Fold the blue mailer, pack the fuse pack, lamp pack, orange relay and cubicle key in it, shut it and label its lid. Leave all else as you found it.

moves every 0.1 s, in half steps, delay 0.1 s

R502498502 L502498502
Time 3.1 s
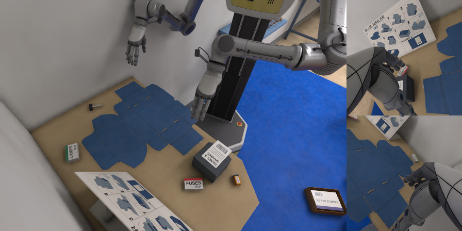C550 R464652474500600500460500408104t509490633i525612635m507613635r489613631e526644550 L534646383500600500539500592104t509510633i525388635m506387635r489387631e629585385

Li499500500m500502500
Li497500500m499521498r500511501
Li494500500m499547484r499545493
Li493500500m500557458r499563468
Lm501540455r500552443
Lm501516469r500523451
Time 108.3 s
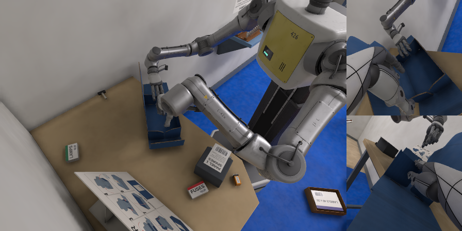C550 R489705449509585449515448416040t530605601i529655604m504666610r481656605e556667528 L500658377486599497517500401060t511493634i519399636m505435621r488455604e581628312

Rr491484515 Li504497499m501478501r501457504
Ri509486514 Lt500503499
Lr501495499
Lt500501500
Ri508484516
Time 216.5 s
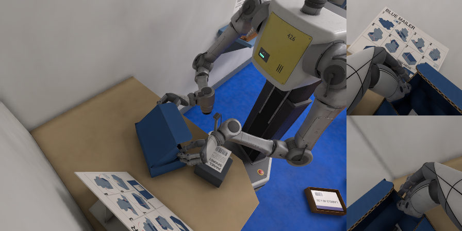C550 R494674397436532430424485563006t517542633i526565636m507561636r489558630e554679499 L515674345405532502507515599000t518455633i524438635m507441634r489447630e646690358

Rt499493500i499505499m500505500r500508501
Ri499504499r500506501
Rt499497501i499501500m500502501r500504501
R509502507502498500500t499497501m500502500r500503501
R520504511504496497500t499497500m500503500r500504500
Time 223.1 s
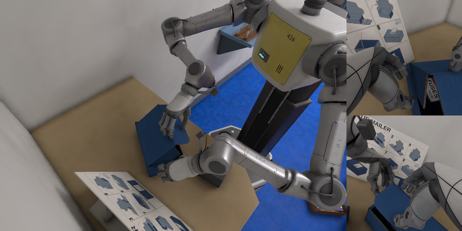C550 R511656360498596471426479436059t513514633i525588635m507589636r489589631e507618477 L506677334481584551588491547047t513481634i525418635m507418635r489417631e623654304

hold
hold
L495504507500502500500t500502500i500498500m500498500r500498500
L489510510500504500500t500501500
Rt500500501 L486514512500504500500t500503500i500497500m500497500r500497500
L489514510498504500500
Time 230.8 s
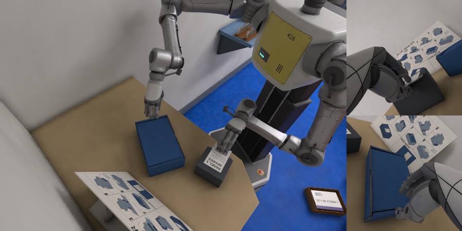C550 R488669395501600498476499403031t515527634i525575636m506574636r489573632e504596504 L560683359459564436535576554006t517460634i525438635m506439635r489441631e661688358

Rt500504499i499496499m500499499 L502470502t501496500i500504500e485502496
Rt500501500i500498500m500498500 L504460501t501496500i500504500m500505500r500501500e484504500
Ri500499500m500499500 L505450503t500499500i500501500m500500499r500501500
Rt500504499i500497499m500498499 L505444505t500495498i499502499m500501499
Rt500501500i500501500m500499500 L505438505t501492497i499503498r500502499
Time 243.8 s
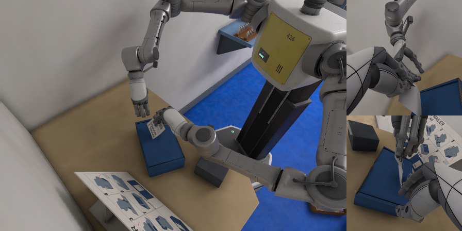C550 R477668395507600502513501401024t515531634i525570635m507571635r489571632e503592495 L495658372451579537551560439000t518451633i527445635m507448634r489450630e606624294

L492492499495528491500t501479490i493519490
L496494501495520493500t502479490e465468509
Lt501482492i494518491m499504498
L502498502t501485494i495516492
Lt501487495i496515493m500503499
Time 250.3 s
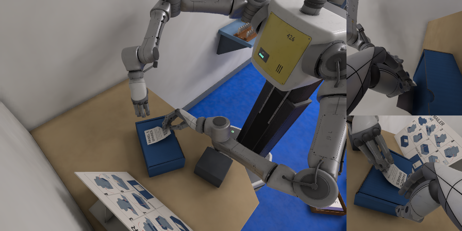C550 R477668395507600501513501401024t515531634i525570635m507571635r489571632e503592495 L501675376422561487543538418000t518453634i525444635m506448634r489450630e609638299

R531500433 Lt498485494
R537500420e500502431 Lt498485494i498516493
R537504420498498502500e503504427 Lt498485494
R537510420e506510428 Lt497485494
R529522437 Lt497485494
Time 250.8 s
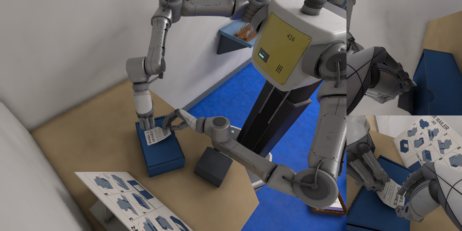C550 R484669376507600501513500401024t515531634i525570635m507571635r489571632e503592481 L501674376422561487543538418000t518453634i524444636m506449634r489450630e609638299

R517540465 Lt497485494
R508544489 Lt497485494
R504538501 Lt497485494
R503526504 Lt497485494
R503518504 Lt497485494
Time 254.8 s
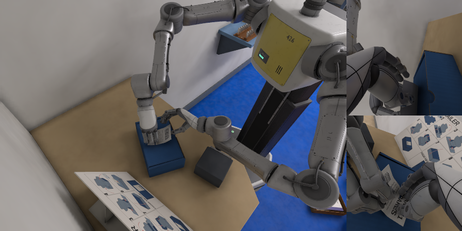C550 R487680368506600500513499401021t516533634i525570635m507569635r489571632e505601472 L503674377422561487543538418038t514477635i525424635m506424635r489423631e609638298

Rt499494501m500505503 L545494518t500499499
Ri500499500 L560490521t500499499
Rm500504502 L566482521t500500499i500499500m500499500r500499500
Rt500501500m500504502 L565472513e521478481
Rt500503499 L560464497t500502500i500498500m500498500r500497500
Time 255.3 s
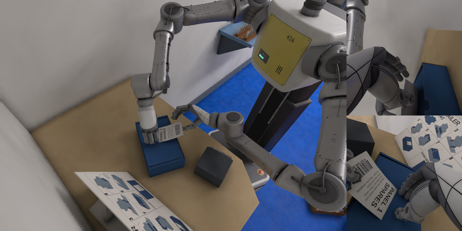C550 R487680369506600500513500401028t514526635i525570635m507570635r489571632e505601472 L516671381422561487543538418038t514476634i525423635m506423635r489423631e614638297

Rt501504499 L554452482t500503500
Rm500505502 L546452471t499504500i500498500m500497500r500497500
Rt501504500m499505503 L536458468
L523472476
Rt501505499i500499500m500502501 L511486490
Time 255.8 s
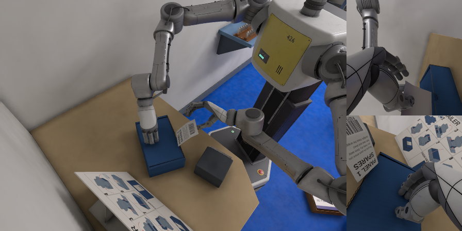C550 R487680369506600500514499401025t515529635i525570635m506570635r489571632e505601472 L528660375422561487543538418045t514481634i525420635m506420635r489419631e624628289

Rt501508498i500497499m500499500 L502496500
Rt500505498
Rt500502500i500499500 Lt500499500
Lt500499501
Rt500501500
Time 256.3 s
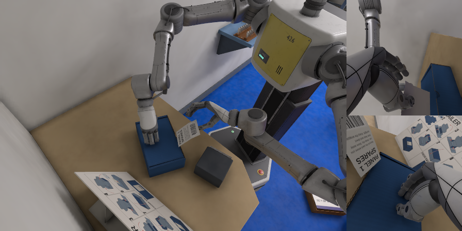C550 R487680368506600500514499401017t516535633i525568635m506569634r489571631e505601472 L529659374422561487543538418045t514480634i525420635m506419635r489419631e626626288

hold
Rt499499500m500501501 L499500504t500499500
Rt499498500i500501500
hold
Rt499497501 L500498502
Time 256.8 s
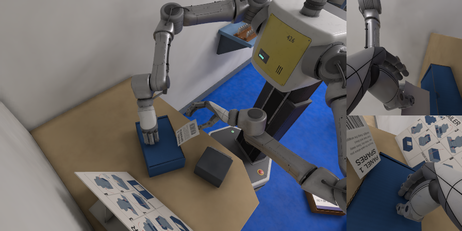C550 R487680368506600500514499401017t516535633i525568635m506569633r489571632e505601472 L528660374422561487543538418044t514479634i525420635m506419635r489419631e625626288

Rt499498501
R501506508t499500500
R501494506
R499482508t499499500
R496466515t499496501i500502500m500501501
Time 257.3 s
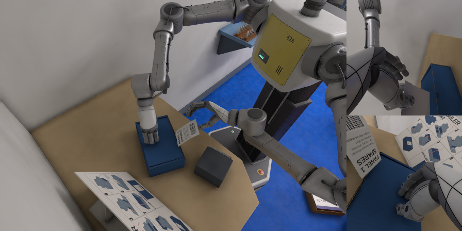C550 R487680369506600501514500401019t516535633i525569635m506570634r489571632e505601472 L528660374422561487543538418044t514479634i525420635m506419635r489419631e625626288

R491458524500498500500 L499496504
R483464537500486500500 L473494510500494500500
R476476546500472500500 L443490514498488502500t500499499e432506518
R471484551500464498500 L422486518498486502500
R469486551500460498500 L414486519498484502500
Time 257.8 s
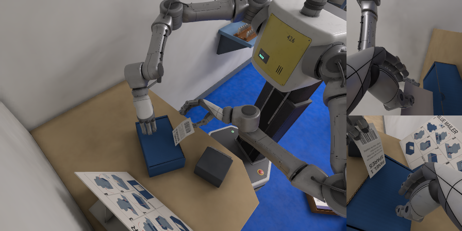C550 R483672377506600501526500403024t515531634i525571635m506571635r489571632e504599477 L520658376422561483547538420043t514479634i525420635m506419635r489419631e619627290

R473488548500460500500 L414494519500484500500t500501500
R476490544502460500500 L416500519500484502500
R478496542502460500500e505508465 L417504516498486502500e426514543
R479498537502462500500 L423510513498486500500e433512542
R479498535500464500500 L443520508500490500500e457518535
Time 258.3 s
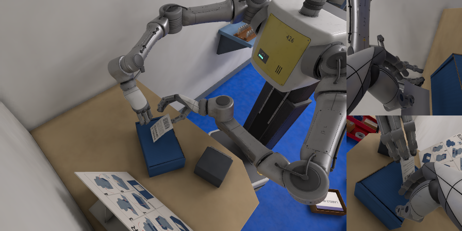C550 R476670388505600503558500419024t515531634i525571635m506571635r489571632e504603476 L498658379425560472557538427043t514479634i525420635m506419635r489419631e598630300

R482498531500470500500 L468528505e483524523
R491498520502482500500 L492528501500498500500
L505522503502500498500t500501501
R504498501 L511520504503500493500
R503500504500500502500 L513520504503500492500
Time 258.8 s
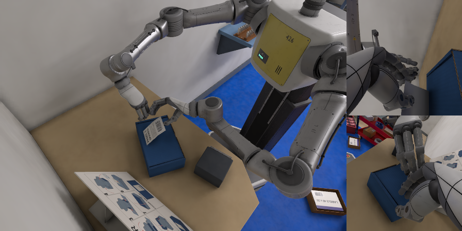C550 R472670393505600505571499430024t515531634i525571635m506571635r489571632e505603470 L492665380427562470560538430044t514480634i525420635m506419635r489419631e593635305

L515522506503500492500
L515524506503500492500t500499500
L511524504504500489500
L508522503504500487500
L507512503
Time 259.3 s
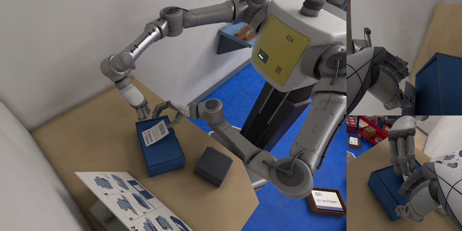C550 R472670393504600505571500430024t515531634i525571635m506571635r489571632e505603470 L495672381433569472564534431044t514479635i525420635m506419635r489419631e593636306

hold
L502500502
hold
Lt500500499
hold
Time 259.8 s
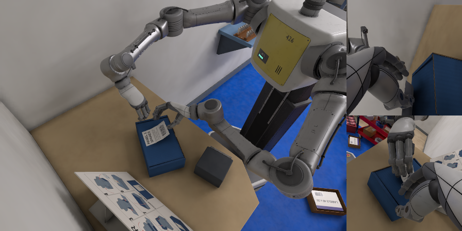C550 R472670393504600505571500430024t515531634i525571635m506571635r489571632e505603470 L496673382434570473564533431044t514479635i525420635m506419635r489419631e593636306

R502496502 L502498500
hold
L502496500
hold
hold
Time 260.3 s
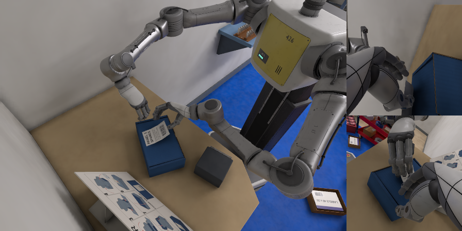C550 R472670393504600505571500430024t515531634i525571635m506571635r489571632e505603470 L496673381434570473564533431044t514479634i525420635m506419635r489419631e593636305

hold
R504506473
R506512445
R520514428502498500500 Lt500499500
R530512431 Lt500499501
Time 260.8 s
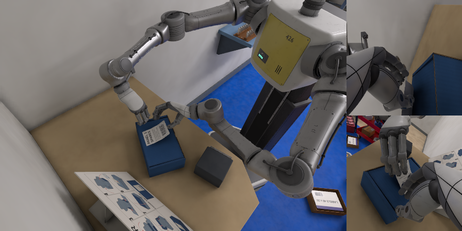C550 R472672386505600505571500430024t515531634i525571635m506571635r489571632e507604463 L496673381435570472565533431044t514479634i525420635m506419635r489419631e593636305

R543510437
R551510448e517506465 L503498504
R549514464e507508479
R540520480e504512487 Lt500501500
R521522493
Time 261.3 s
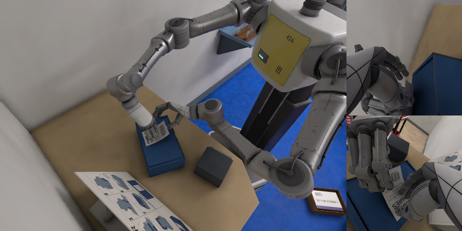C550 R483676372505600506572501431024t515531634i525571635m506571635r489571632e511606451 L496673381434570473564533431043t514478635i525420635m506419635r489419631e593636305

R508518501
R503516504
R503514504i500500501
R503512504
R503514506 L500498502502500498500t500500499
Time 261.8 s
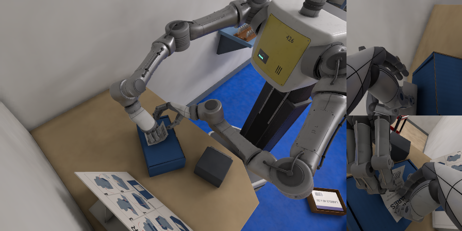C550 R484680370505600505572500430023t515531634i525568634m506571635r489571632e512609450 L496673381434570473564533431044t514480635i525420635m506419635r489419631e593636305

Ri500503501 L498500500504504485500e485468494
Ri501504502 L496502501508506473500t500499499
Ri501504502m500500501 L496504501511506466500
Ri501505501 L496506501511508466500
R503512506500500500500 L494506501511508466500e465420495
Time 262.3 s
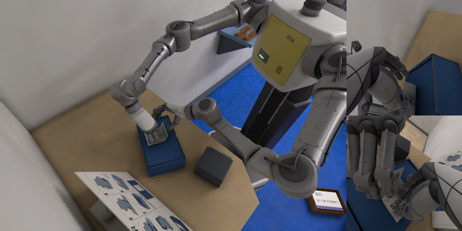C550 R484680370505600505572500430022t515531634i525568636m506571635r489571632e512609450 L495675381448583480567525430045t514481634i525420635m506419635r489419631e590628304

L494506501509510464500t500498500
Ri499500500 L494506501509510462500
Ri499498500 L496508501509512462500
Rm500501502 L496510501509512462500t500497500
L496510503509512464500
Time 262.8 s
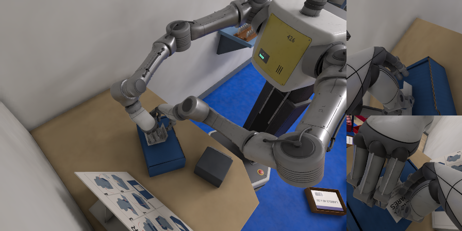C550 R484680370505600505572500430024t515531634i525572636m506570635r489571632e512609450 L496677382475596491566510425045t514480634i525420635m506419635r489419631e580605304

L501508504507510465500t500497501
L505506505506510469500
Rm500502502 L509504507502506475500
L513498508502504484500t500500499e469438551
L513498506501502490500t500501499e482468531
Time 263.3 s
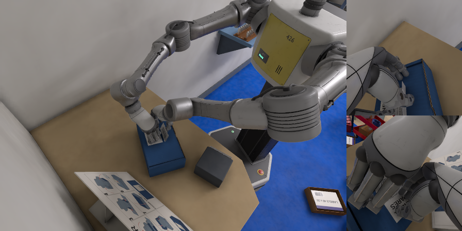C550 R484680370505600504572499430024t515531634i525571636m506570635r489571632e512609450 L497679383501600496560497420042t514478635i525420635m506419635r489419631e568578317

Lt500501500
Rm501502502
hold
hold
Rt500500501
Rm500503503 L505502503
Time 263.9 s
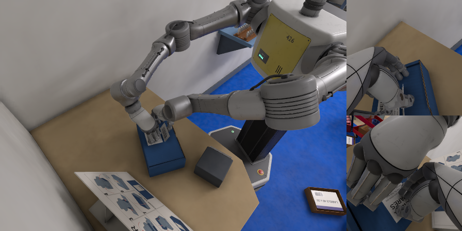C550 R484680370505600504572499430024t515531634i525571636m507570635r489571632e512609451 L499678383504600497560495420043t514479634i525420635m506419635r489419631e566573321

hold
Rm500503502
hold
Rt500499500
Rm500504502
L505500503
Rt500499500 L511500506
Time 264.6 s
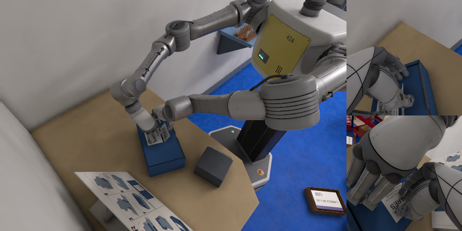C550 R484680370505600504572500430023t515531635i525571636m507570635r489571632e512609451 L499679383504600497560495420043t514479634i525420635m506419635r489419631e566573321

L517498508
L519498507
Rt500499500 L517500508e502500498
hold
Rt500499500
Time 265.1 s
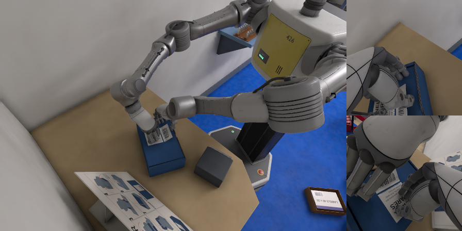C550 R484680370505600504572500430024t515531634i525571636m506570635r489571632e512609451 L502678384504600497560495420043t514479634i525420635m506419635r489419631e567573319

Rm500505502
hold
L505492503
Rt500498500 L509480505
L518464499
L529450490
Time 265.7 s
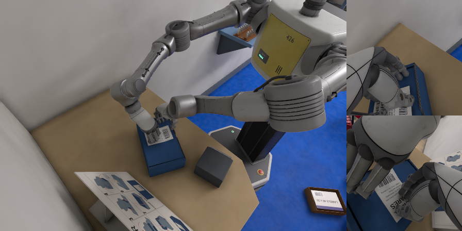C550 R484680370505600504572500430024t515531634i525571636m507571635r489571632e512609450 L503677385504600497560495420043t514479634i525420635m506419635r489419631e568572319

Rm500505503 L542450470502496502500t500502500i500498500m500499500r500499500
L552460442505492503500
R503506506 L557474419507488505500t500503500i500497500m500498500r500497500
R503492504 L555482409507486507500r500498500
R503478504t500499501 L553486409507486507500t500503500i500497500m500497500r500497500
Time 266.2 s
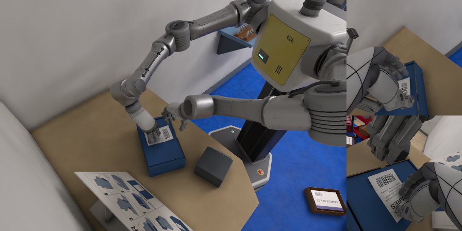C550 R484680370505600504572499430024t515530634i525571636m506571635r489571632e512609451 L513666373501600499564499423047t513480634i525418635m506418635r489418631e583566306

R503464506 L552486413507486507500
R509462509500508500500t500501500m500498499 L547488424505486505500t500502500i500498500m500498500r500498500
R526474510500520500500m500496498 L539490438505488503500e561488477
R537484515500530500500m500496498 L526494460503492504500e535484491
R541488516500536500500e476476572 L512496484e512490498
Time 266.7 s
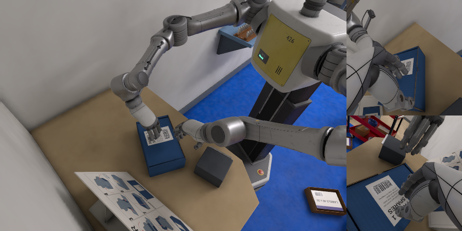C550 R486673371505600505567500426026t515530634i525571636m506573636r489571632e508605458 L525663351494600505573508432053t513483634i525415635m506415635r489414631e608568291

R542490514500540500500e481472565 Le494496503
R542494512498540500500e486470557
R540500512498538498500e490470544
R538502513498538498500e493468537
R534510511498534498500
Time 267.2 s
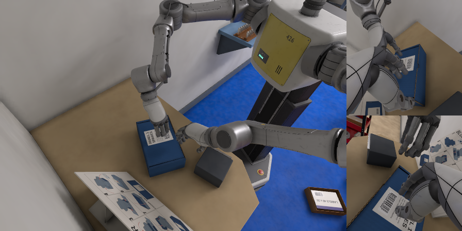C550 R497672374506600503539501408025t515530634i525571636m506571635r489571632e504597475 L526662349493600505574509433053t513484634i525415635m506415635r489414631e611567291

R527524508500524500500
R517532506500514500500
R508530503
R503524504
R503518504
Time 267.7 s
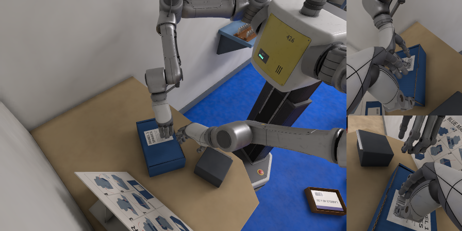C550 R502678375507600502520500402025t515530634i525571636m506571635r489571632e503594479 L526662349493600505574509433053t513484634i525415635m506415635r489414631e611566291

R503512504
R502510502
R503510504
hold
R501500506t500501500
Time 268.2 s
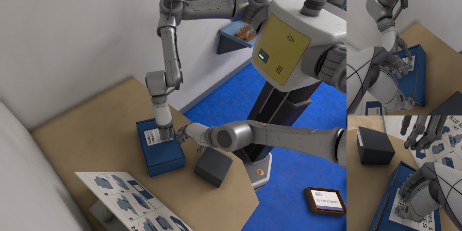C550 R502680374506600501521500402024t515530634i525571636m506570634r489571632e503596478 L526662349493600505574509433053t513484634i525415635m506415635r489414631e611567291

R501488506
R499468506m500501501r500501500e498480502
R497446507e499470506 L503498504e492500503
R486444516t500497500i500503500m500503500r500503500e498474514 Le492500503
R472458528m500502500
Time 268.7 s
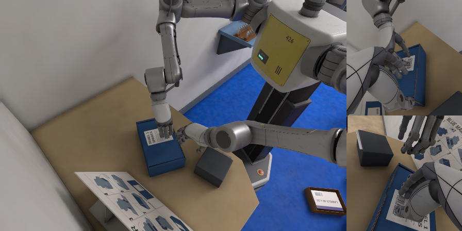C550 R502675375507600501520500402024t515531634i525571636m506571635r489572632e503592480 L526662349493600505574508433053t513484634i525415635m506415635r488414631e611567291

R459476540m500502500
R456482543t499497500i500503500m500503500r500503500
R459486540
R465488536t499496500i500503500m500504500r500504500
R476492528m500502500
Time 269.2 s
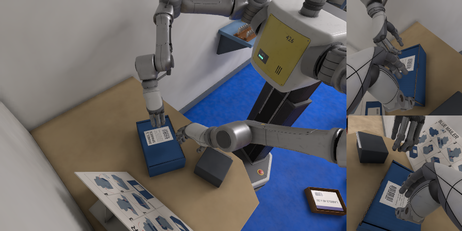C550 R492668384507600501521500402033t515526634i525575636m506575635r489576632e503590488 L526662349493600505574508433053t513484634i525415635m506415635r489414631e611567291

hold
R499498504
hold
hold
hold
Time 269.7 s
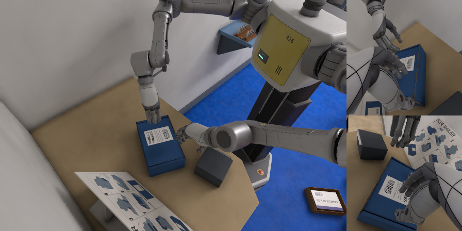C550 R489667387507600502521500402037t514524634i525577636m507577635r489578632e503591491 L526662349493600505574509433053t513484634i525415635m506415635r489414631e611567291

hold
hold
L503498504
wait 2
R511504478500502500500e500500472 L501498504
R519512451e500506445
R527520433500502500500e502516433
R527526435e504522435
